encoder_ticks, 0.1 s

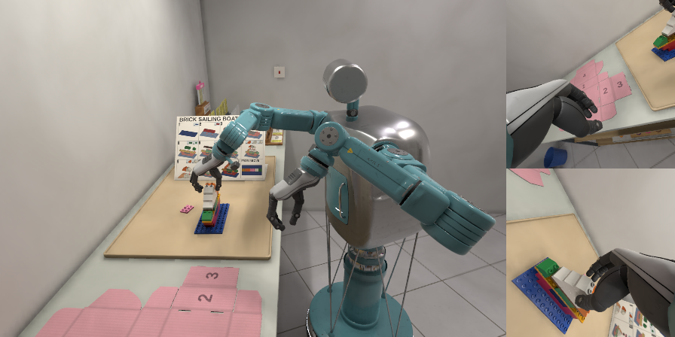R joints 116 -3 -94 66 65 -96 70, 608 0 141, -5 -27 -96, 99 -15 -1, 42, tips 16 18 124, 21 76 125, 4 74 125. L joints 111 84 -66 132 82 -93 54, 428 350 200, 0 0 -100, -99 -13 0, 16, tips 15 -31 124, 21 -62 125, 4 -63 126. Torso joints 216. Base. Camera 590 970 617, -13 -91 -40, -99 16 -5
3366,2011,975,2800,2793,957,2839,42,16,18,124,21,76,125,4,74,125,3314,2999,1298,3547,2986,992,2659,16,15,-31,124,21,-62,125,4,-63,126,216,0,0,2048

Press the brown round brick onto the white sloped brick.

3366,2011,975,2800,2792,957,2839,41,15,19,124,21,74,125,4,74,125,3314,2999,1299,3547,2986,992,2659,16,16,-31,125,21,-62,125,4,-63,126,216,0,0,2048
